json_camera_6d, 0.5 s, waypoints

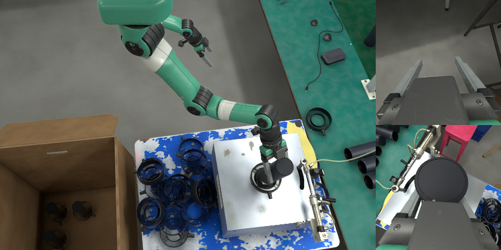R 314 170 1244, 29 80 52, -87 45 -22, 61. L 110 -336 1785, 48 39 79, -1 90 -44, 80. Base. Camera 2257, 0 -44 -90
{"right": {"position": [0.314, 0.170, 1.244], "rotation": [0.410, 0.388, -0.825, -0.866, 0.449, -0.219], "gripper": 0.061}, "left": {"position": [0.110, -0.336, 1.785], "rotation": [0.878, -0.205, -0.432, -0.006, 0.899, -0.438], "gripper": 0.080}, "base": [0.000, 0.000, 0.000]}

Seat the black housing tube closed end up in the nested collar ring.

{"right": {"position": [0.311, 0.178, 1.272], "rotation": [0.409, 0.388, -0.826, -0.867, 0.448, -0.218], "gripper": 0.051}, "left": {"position": [0.110, -0.336, 1.785], "rotation": [0.878, -0.205, -0.432, -0.006, 0.899, -0.438], "gripper": 0.080}, "base": [0.000, 0.000, 0.000]}
